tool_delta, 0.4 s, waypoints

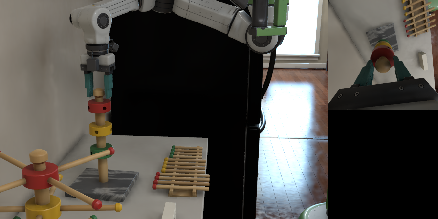R -205 354 1409, 0 100 0, 95 0 -30, 52. Base. Camera 671, 0 28 96, 100 1 0

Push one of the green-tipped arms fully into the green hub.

R502501468500500499470 B500500500
